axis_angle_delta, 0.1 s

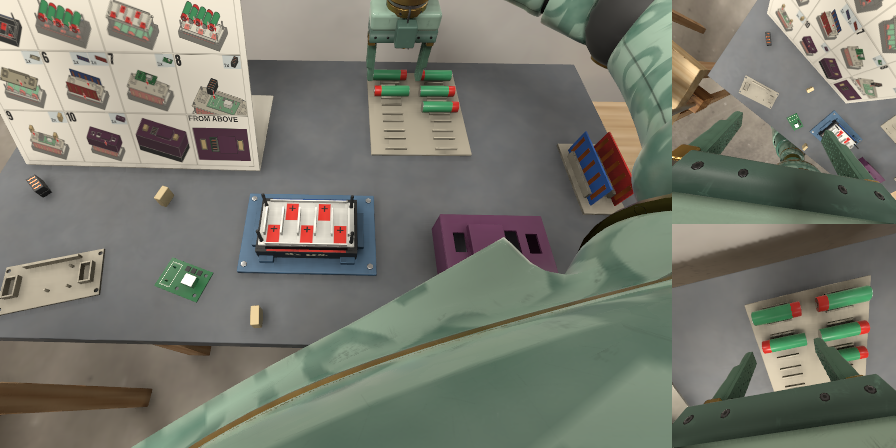R 543 -392 57, 0 0 -100, -48 -88 0, 81. L 492 174 319, 0 0 -100, 0 -100 0, 110. Base. Head -29 62. Camera 117 -31 471, 41 -23 -88, -48 -88 0

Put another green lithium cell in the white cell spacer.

right position: 0.0 0.0 -0.8; rotation: -0.59 -0.47 0.66 0.1
left position: 0.0 0.0 0.0
base: 0.0 0.0 0.0
